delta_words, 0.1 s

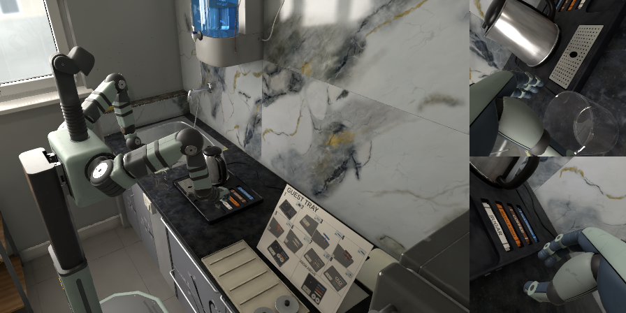R -79 977 1276, 14 97 20, 52 -25 82, 32, tips 13 17 105, 20 62 106, 5 61 105, -8 34 55. L -410 1000 1581, 0 100 1, -95 0 -31, 81, tips 13 19 99, 18 -98 100, 3 -98 100, -10 -99 97. Base. Camera 1928, -1 50 86, 100 3 0

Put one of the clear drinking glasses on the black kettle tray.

R right 0 open 1t500500500i500500500m500500500r500500501 L right 1 down 19 near 2 tipaway 0t500500500i500500500m500500500r500500500 B500500500
